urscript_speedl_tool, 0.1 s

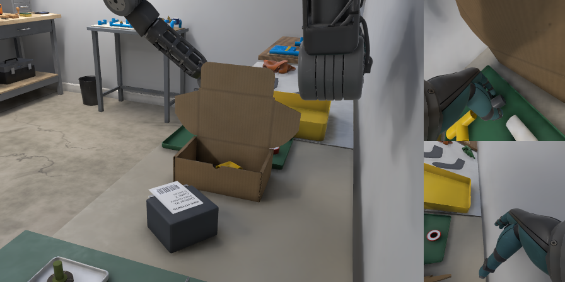R 341 224 977, -12 99 -7, 78 13 62, 96, tips 15 -12 123, 21 106 124, 4 106 125, -13 107 122. L 88 497 1105, -1 100 0, -85 -1 53, 23, tips 15 -20 125, 15 -73 126, 7 -43 74, -10 -40 66. Base. Camera 1330, 2 40 91, 100 -4 0

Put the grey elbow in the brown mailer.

speedl(in_tool([0.000, 0.000, 0.000, 0.00, 0.00, 0.00]), a=5) # right
rq_move(0) # right
set_thumb([0.000, 0.000, 0.000]) # right
set_index([0.000, 0.000, 0.000]) # right
set_middle([0.000, 0.000, 0.000]) # right
set_ring([0.000, 0.000, 0.000]) # right
speedl(in_tool([0.004, 0.004, 0.015, 0.00, 0.00, 0.00]), a=5) # left
rq_move(213) # left
set_thumb([0.000, -0.011, 0.000]) # left
set_index([0.000, 0.034, 0.000]) # left
set_middle([0.000, 0.000, 0.000]) # left
set_ring([0.000, 0.000, 0.000]) # left
set_base([0.000, 0.000, 0.00])
